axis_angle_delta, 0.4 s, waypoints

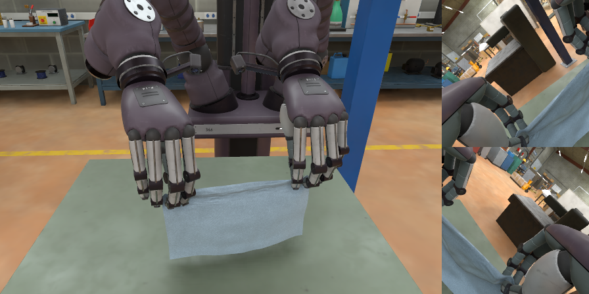R 794 -193 1038, 20 5 -98, 89 41 20, 0, tips 17 31 140, 22 46 142, 4 45 141, -13 43 136, -27 45 121. L 753 -18 1033, 20 5 -98, -98 -3 -20, 0, tips 17 -33 139, 22 -47 141, 4 -45 140, -13 -42 136, -28 -45 121. Camera 1134 -148 1290, -88 3 -47, 4 100 0

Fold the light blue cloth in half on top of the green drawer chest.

right position: -8.8 -2.1 -3.7; rotation: 0.26 -0.92 0.28 0.6; thumb: 0.0 2.1 -0.7; index: -0.3 -1.3 -0.6; middle: 0.1 -0.7 -0.4; ring: 0.0 0.0 0.0; little: 0.0 0.1 0.0
left position: -8.9 -2.1 -4.0; rotation: 0.17 -0.98 -0.13 0.5; thumb: 0.0 -1.7 -0.6; index: -0.2 1.1 -0.5; middle: 0.0 0.5 -0.3; ring: 0.0 0.0 0.0
